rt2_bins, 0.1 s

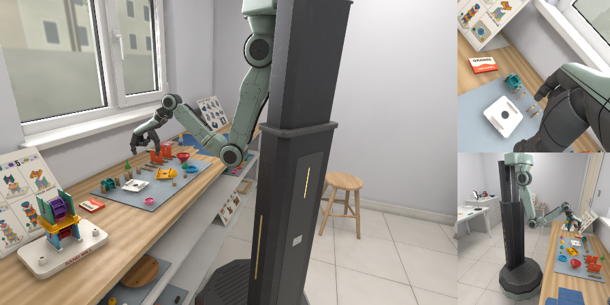R 453 326 191, 4 -1 -100, 59 81 2, 56, tips 19 5 148, 19 107 150, 8 52 90, -13 49 80. Base. Camera -619 633 595, 76 -55 -35, -57 -82 4

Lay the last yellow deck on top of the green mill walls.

0 138 114 120 128 130 133 132 128 128 128 128 128 128 128 128 128 128 128 128 128 128 128
